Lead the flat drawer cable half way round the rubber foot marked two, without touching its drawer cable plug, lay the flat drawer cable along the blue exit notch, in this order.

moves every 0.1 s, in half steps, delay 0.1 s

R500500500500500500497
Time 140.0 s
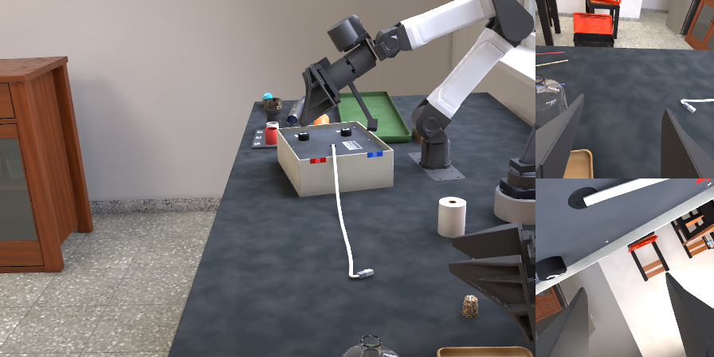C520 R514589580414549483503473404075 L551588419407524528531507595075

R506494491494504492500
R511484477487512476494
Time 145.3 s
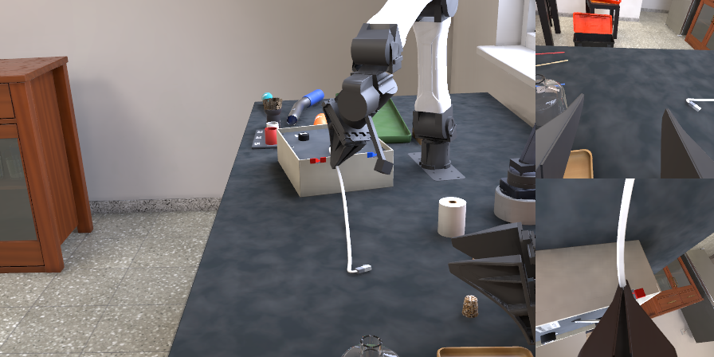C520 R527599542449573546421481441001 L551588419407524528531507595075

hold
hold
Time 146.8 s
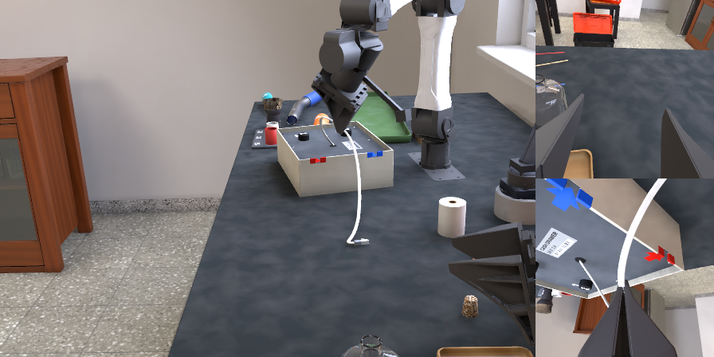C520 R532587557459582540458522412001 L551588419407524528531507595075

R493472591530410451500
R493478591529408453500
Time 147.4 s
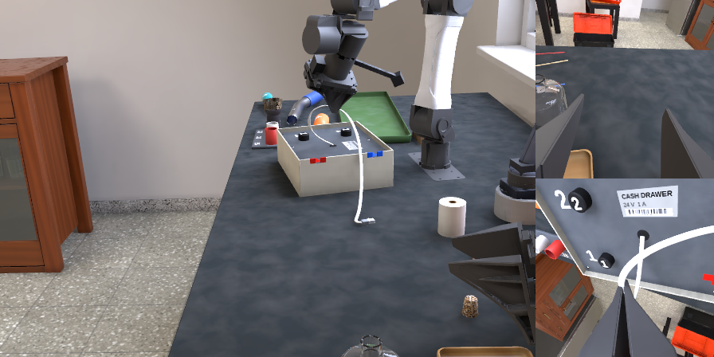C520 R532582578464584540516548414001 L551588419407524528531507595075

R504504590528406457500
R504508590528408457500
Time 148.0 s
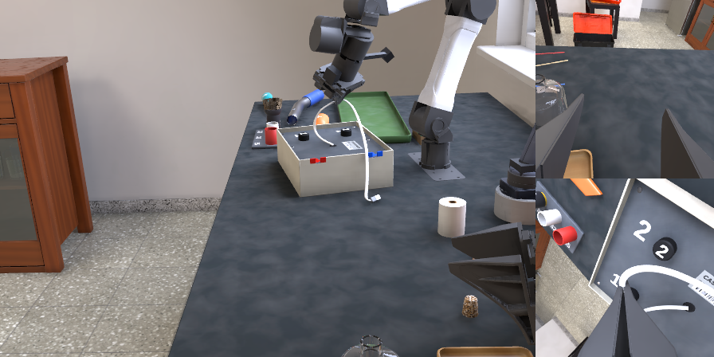C520 R536583600467585541568552448001 L551588419407524528531507595075

R516534552507424473500
R527542521495426476500
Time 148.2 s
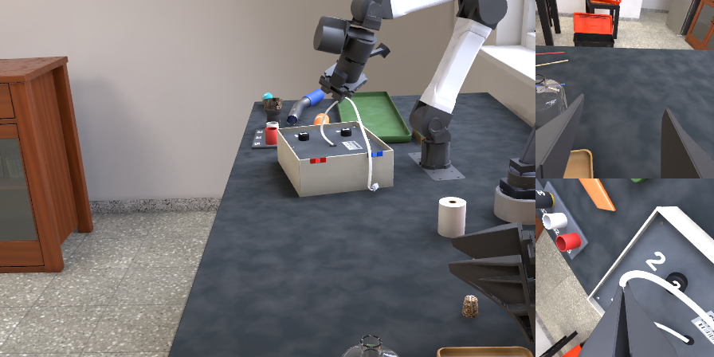C520 R538584609468585542578549461001 L551588419407524528531507595075

R537548497487432476500
R534558482486444480500
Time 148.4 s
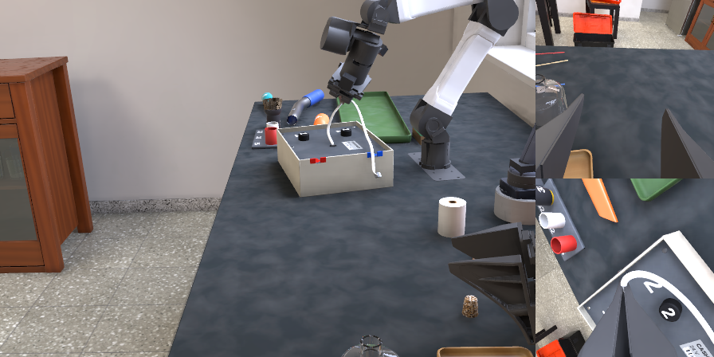C520 R541586613468586540585545473001 L551588419407524528531507595075

R526566478
R521572478
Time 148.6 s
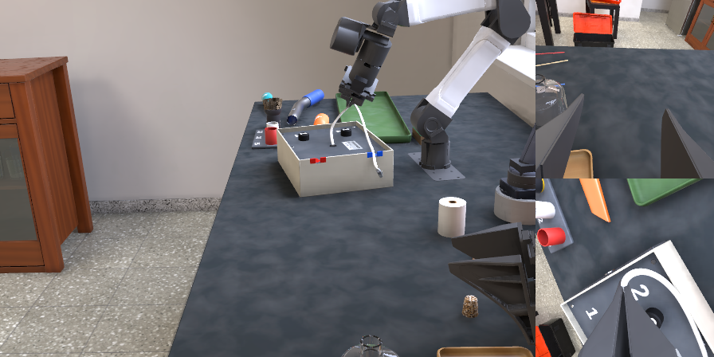C520 R544589613466588534590541483001 L551588419407524528531507595075

R510568481
R498552484496490499500
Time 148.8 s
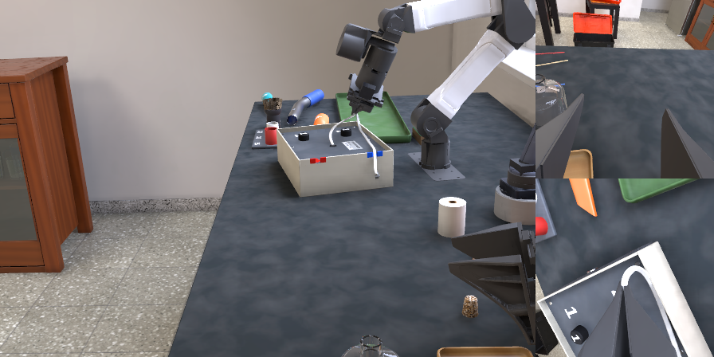C520 R547594612468590530592537489001 L551588419407524528531507595075

hold
R487516490
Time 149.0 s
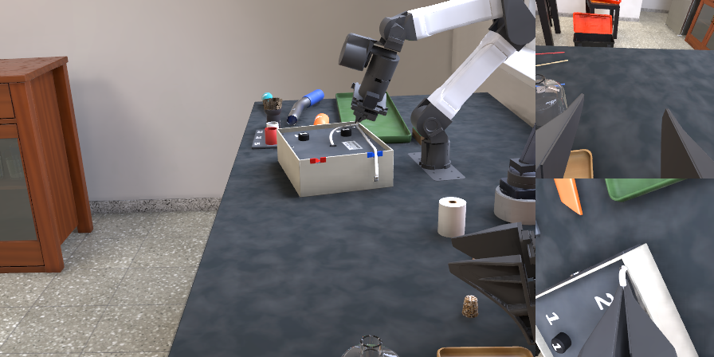C520 R548599612470591529593534491001 L551588419407524528531507595075

hold
hold
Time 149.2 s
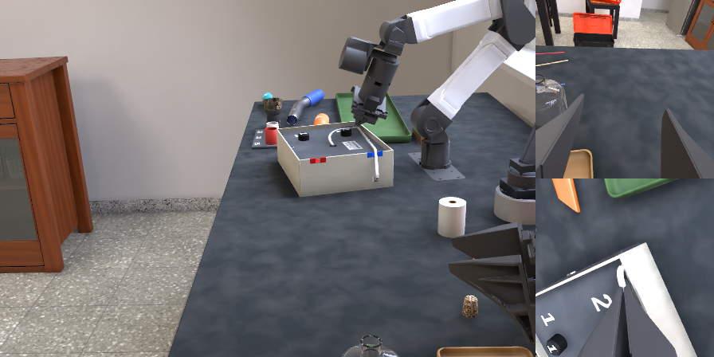C520 R547600611469590529593535491001 L551588419407524528531507595075

hold
hold
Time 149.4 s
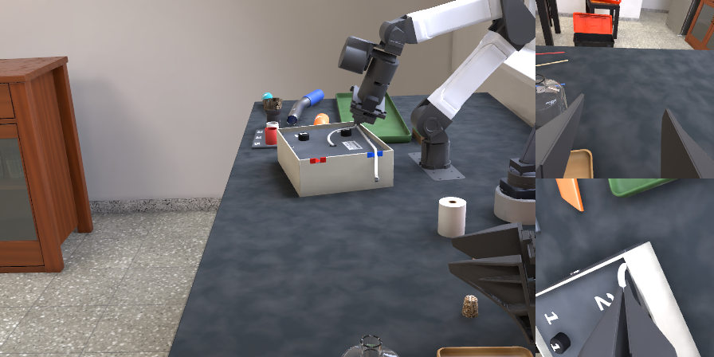C520 R547599611468590529593536491001 L551588419407524528531507595075

R498510493497500500500
R496506496497518503500
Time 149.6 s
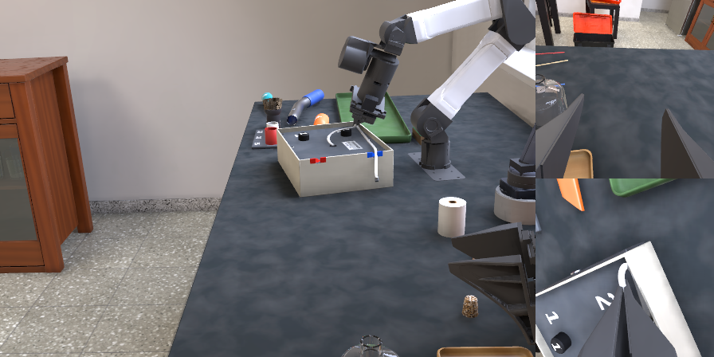C520 R547599611467590529593536491001 L551588419407524528531507595075

R490502499499540507500
R487498504500562511500
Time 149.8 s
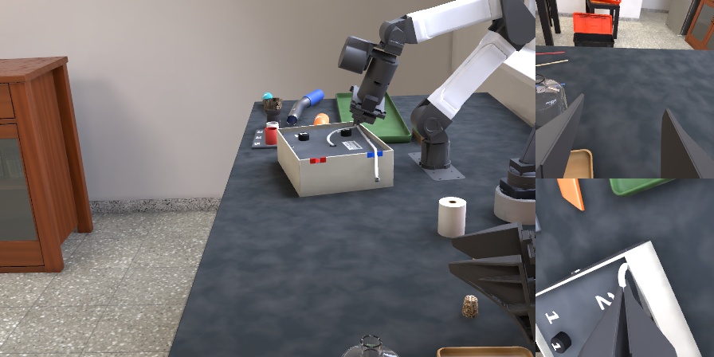C520 R546600611467590529593536491001 L551588419407524528531507595075

R480486509503576517500
R478486509505584521500
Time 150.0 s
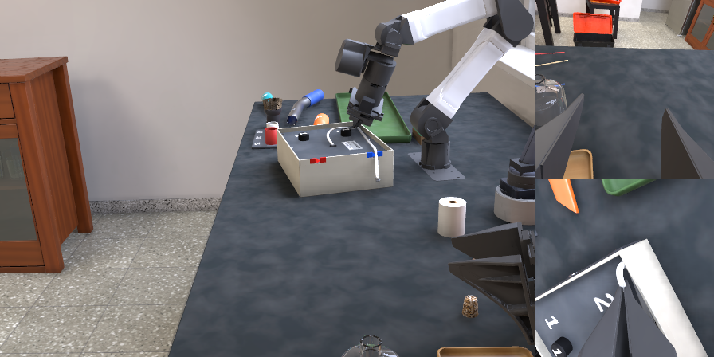C520 R546600610471590531592536482001 L551588419407524528531507595075

R475488509507588524500
R473490508510590527500
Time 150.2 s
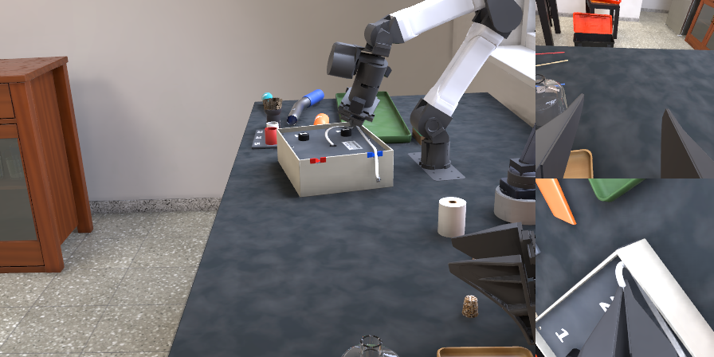C520 R546600611476591535587536467001 L551588419407524528531507595075

R473492505512590528500
R473494502512590528500
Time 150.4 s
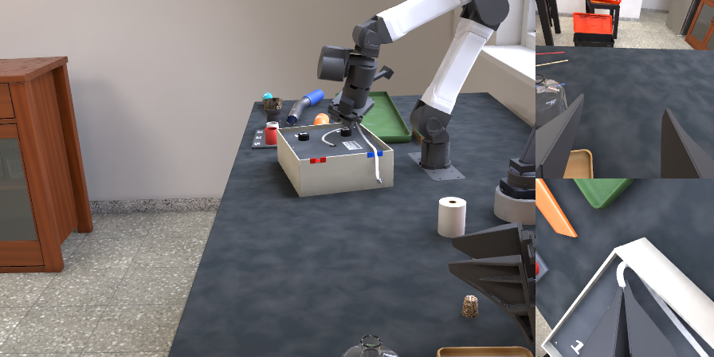C520 R544600611481590540579538452001 L551588419407524528531507595075

R476498499512590528500
R484506493513590527500
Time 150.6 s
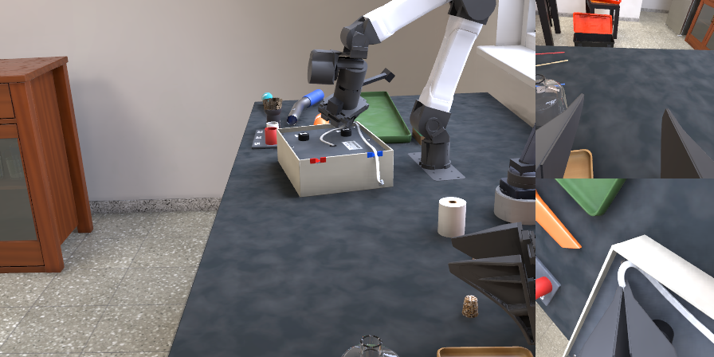C520 R543600611486588545567542438001 L551588419407524528531507595075

R490512487513586527500
R491514486512568525500
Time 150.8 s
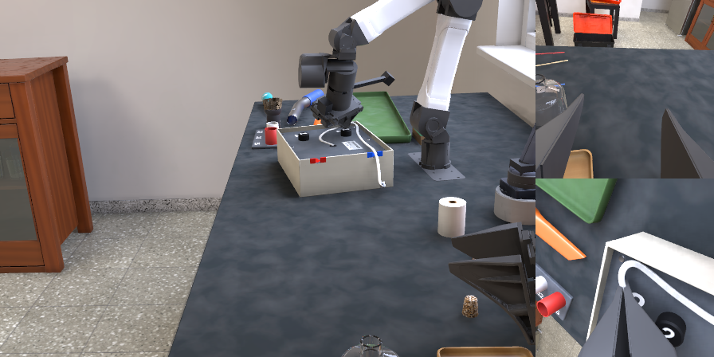C520 R542600611492587549553546428001 L551588419407524528531507595075

R493516487
hold
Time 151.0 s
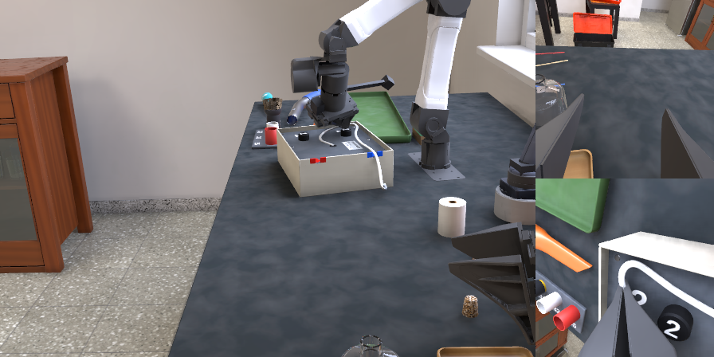C520 R542600611498584553538550422001 L551588419407524528531507595075

hold
hold
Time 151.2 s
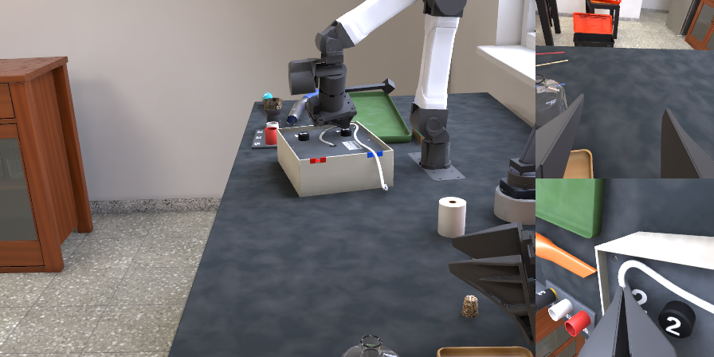C520 R542600611499583555529553421001 L551588419407524528531507595075

hold
hold
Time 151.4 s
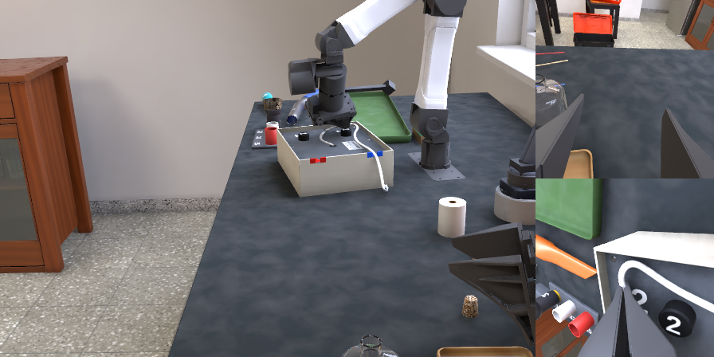C520 R542600611499583556527554420001 L551588419407524528531507595075

R489516492493504504516 L500498523487512502500
R487514493 L501498548475524503495
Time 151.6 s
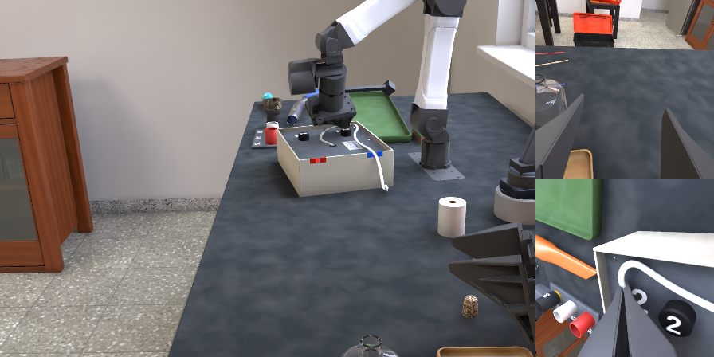C520 R542600611499583556526554420001 L551588419407524528531507595075

R490518490 L503498583458542506500
R488516486 L505500613442556508497
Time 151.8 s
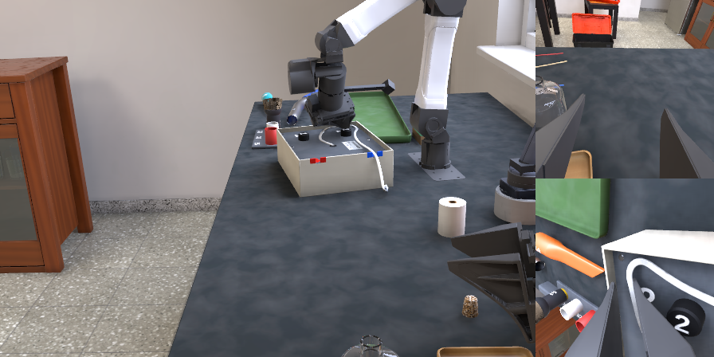C520 R542599612498581559526557422016 L551588420408524530533509594070

R487504479 L511506633432566507500
R485486469 L515510643428570508497
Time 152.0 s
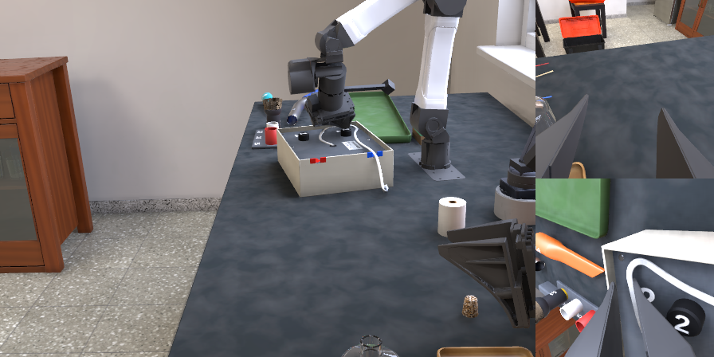C520 R542599612498581559526557422017 L550587427411526538544521587067

R487464465 L518514643429570513500
R491440469492506503511 L517516641431568517497
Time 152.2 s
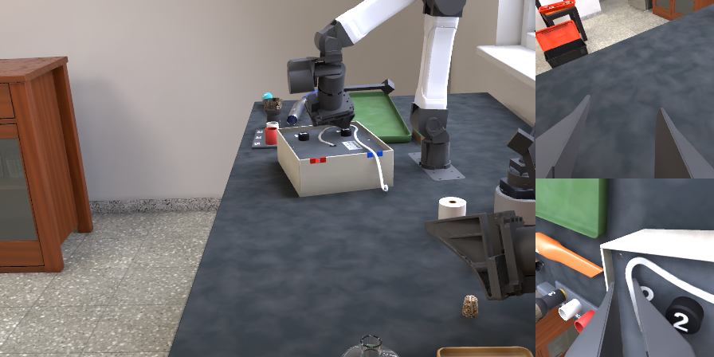C520 R541599611498582557525555421017 L551586439419531550559538572064

R504424487494512500500 L511516636435566521500
R520418514497524497523 L501514629435564524497
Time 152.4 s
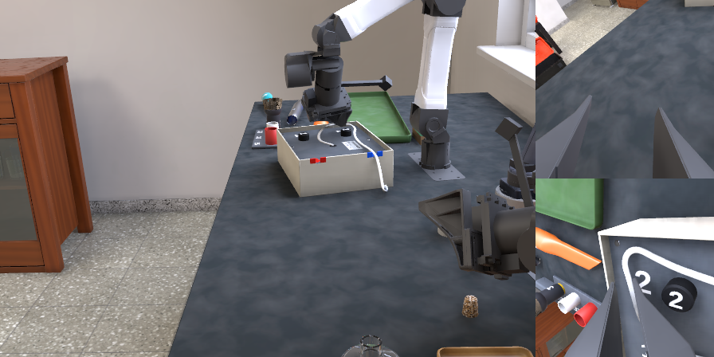C520 R539596609496584555524554419019 L554587453432538563572551547061

R539420540497536494500 L488514622437560528500
R556424563497548494512 L478514618436556535497
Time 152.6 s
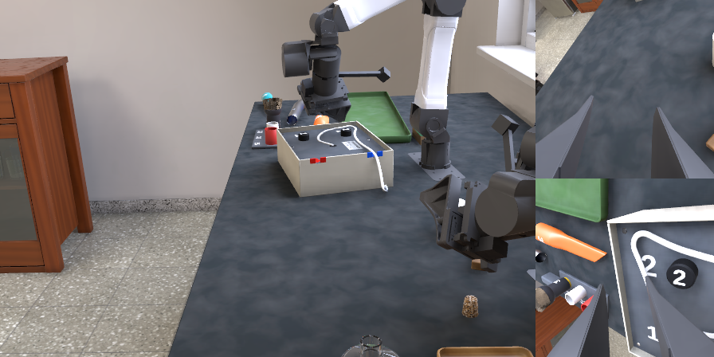C520 R538590608496584554521554418042 L558591465448547571578559518058

R571434577497554494500 L469502615437554545500
R575444578497556494506 L464490615440556556497
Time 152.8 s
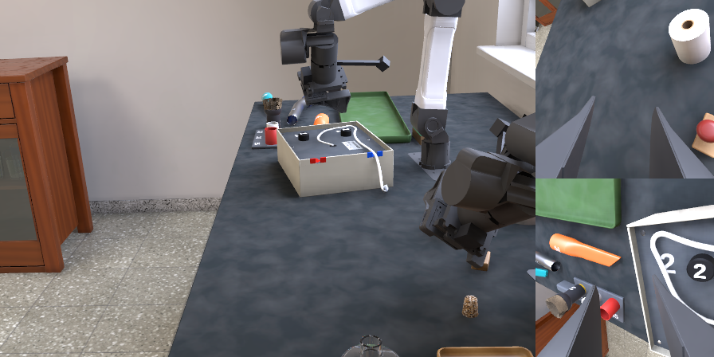C520 R540585613502584554512554416054 L562596473464558573578562489055

R572458569496550496500 L462484619443558562500
R560470556497538497500 L465486622447562566497
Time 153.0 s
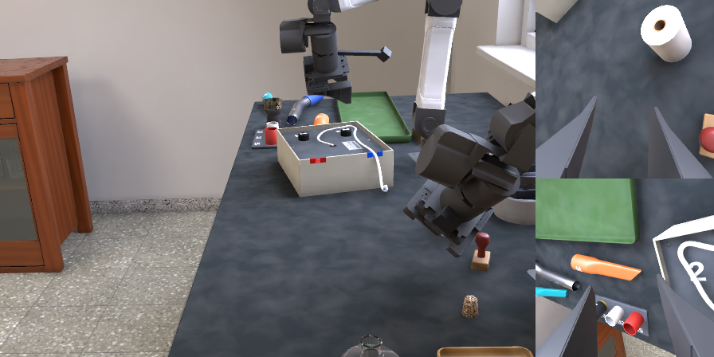C520 R545581620511584553500553415060 L563599480474567570567564463052

R540480533496524499500 L468490622452566567500
L468492619455568570497
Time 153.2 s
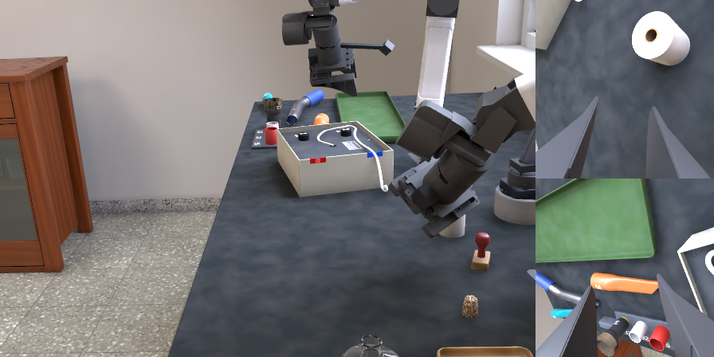C520 R550579626519584551489553416060 L562599488479573565549566443049

R507490504 L470490618459570571500
L472492618463574573497
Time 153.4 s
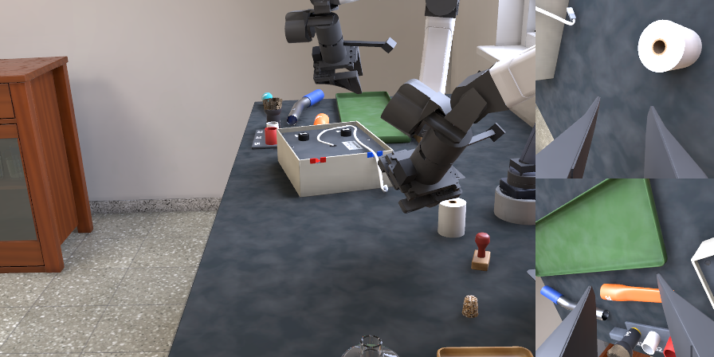C520 R553578628522584550485553417060 L560598496481576562526565428046

L475494618466578573500
L482496616467580571497
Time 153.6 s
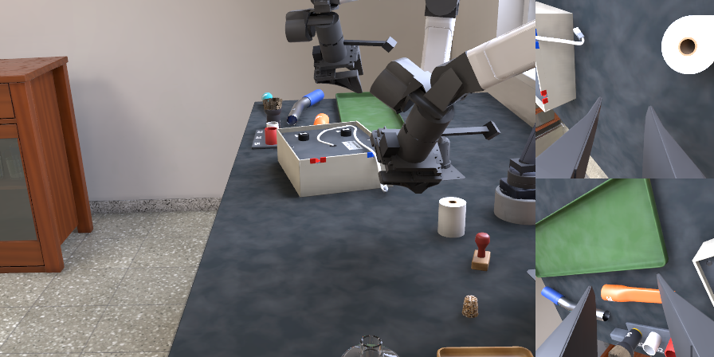C520 R553578628522584549485553417060 L558595505482577561500562421043

L486498606470582571500
L492506595469584570497
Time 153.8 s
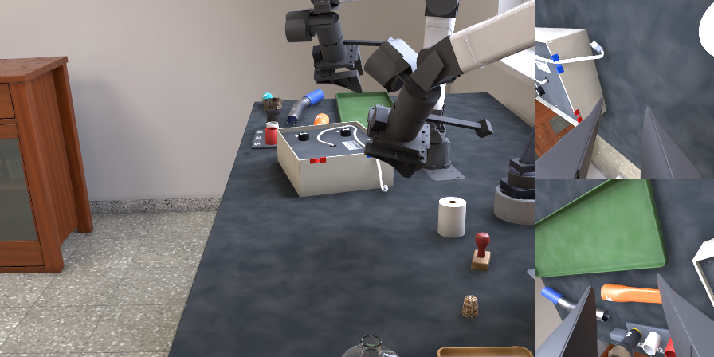C520 R553578628522584549485553416060 L557591515482576562474557422040

L497514581470584568500
L500516575470584568497
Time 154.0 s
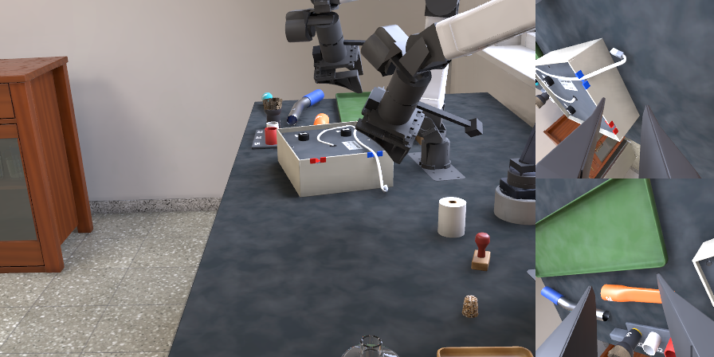C520 R553578628522584549485553416060 L556589525484576563449549429037

L503518569473586568500
L495518562476584571497
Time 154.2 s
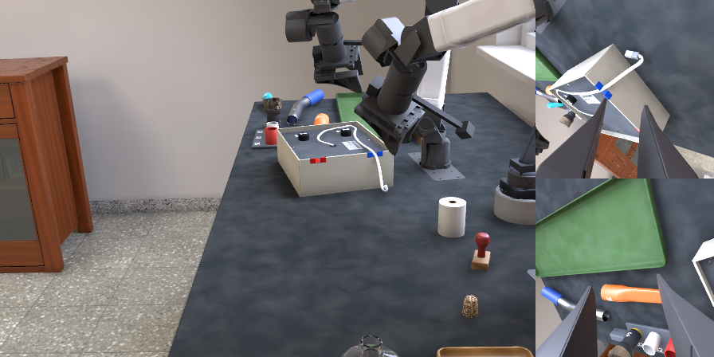C520 R553578628522584549485553416060 L557589533487576563429538440034

L494520552480586572500
L494520544484586574497
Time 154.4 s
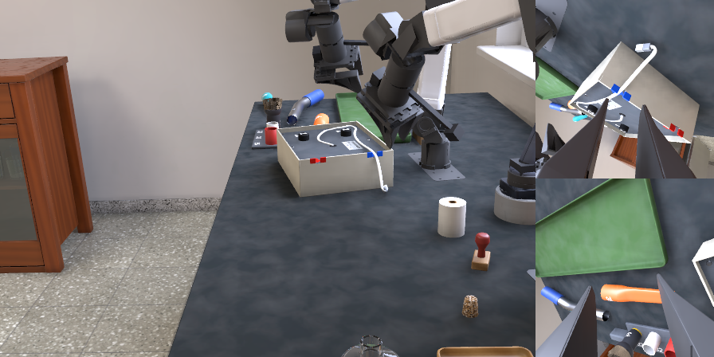C520 R553578628522584549485553416060 L557588540489576564415525455031

L492520540487586574500
L488514541490584571500
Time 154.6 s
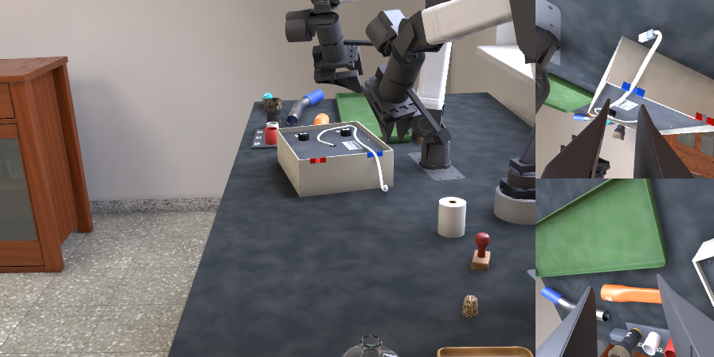C520 R553578628522584549485553416060 L556589544490576564405511472028

L484506540497566558500
hold
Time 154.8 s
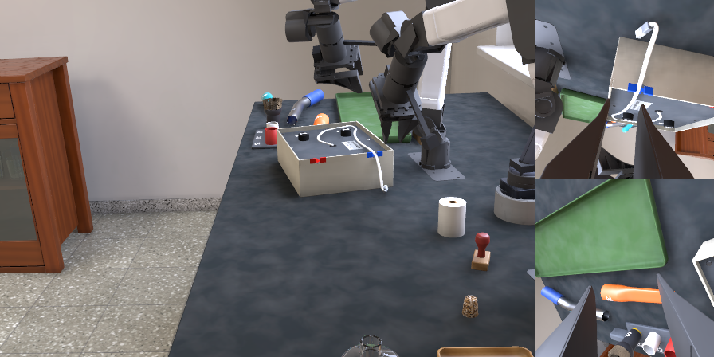C520 R553578628522584549485553416060 L557590546492576564401498490028

hold
hold
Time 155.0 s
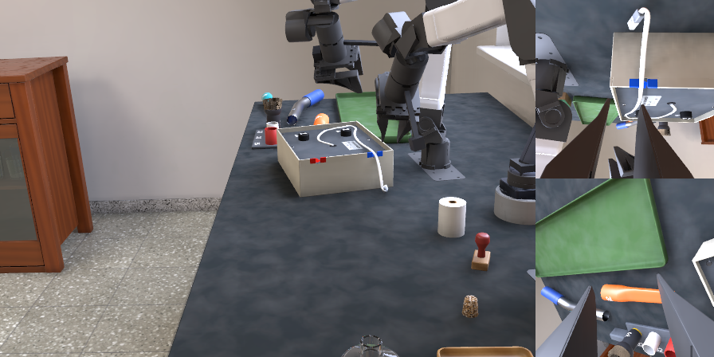C520 R553578628522584549485553416060 L556590549492575566401487503028

L482504533506498506500
L475516546506486500500
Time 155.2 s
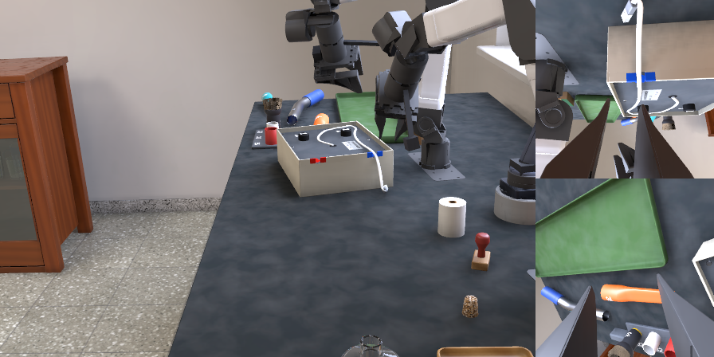C520 R553578628522584549485553416060 L555589550492574567401484505028

L467530560507474496500
L464542569508466491497
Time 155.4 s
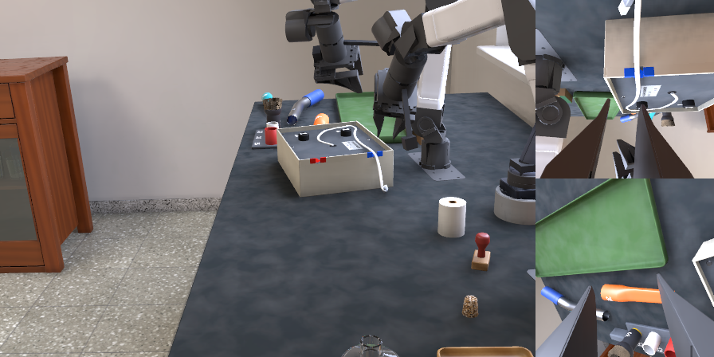C520 R553578628522584549485553416060 L554589552491572569401484504028

L466548570507464490500
L469546570508464491500
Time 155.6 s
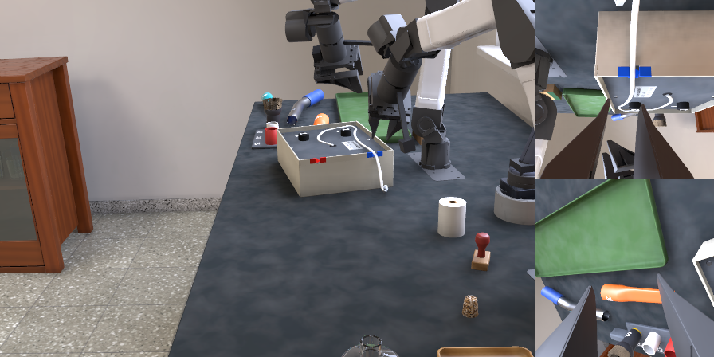C520 R553578628522584549485553416060 L552591557488571569401486496025

L473540566
L480534558
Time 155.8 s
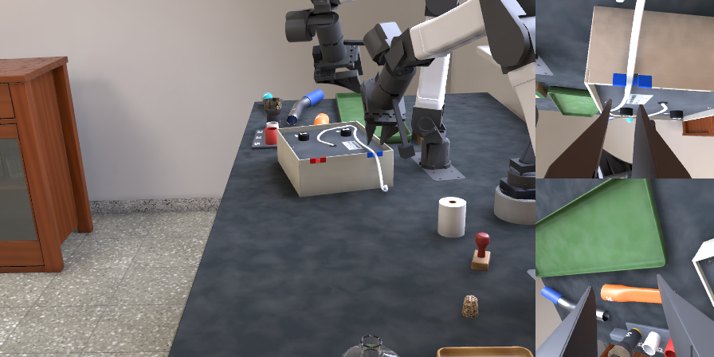C520 R553578628522584549485553416060 L550595561484571569401490488025

L485522544510486498500
L489510534
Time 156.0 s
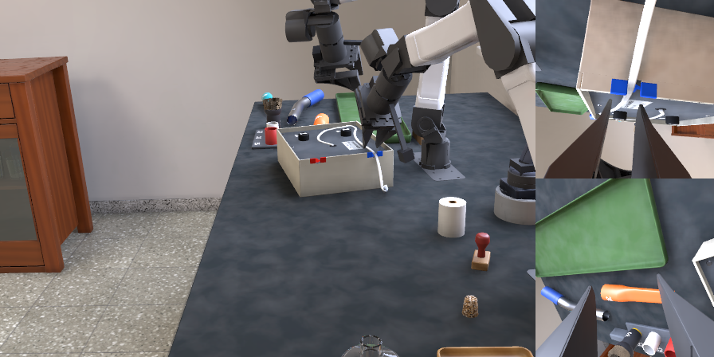C520 R553578628522584549485553416060 L548598565482569570402493482025

L492502526
L493500521506494500495
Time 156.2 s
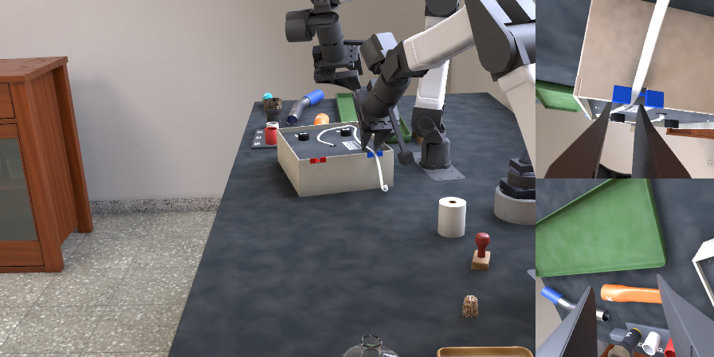C520 R553578628522584549485553416060 L548599567481568571402495479025

hold
hold
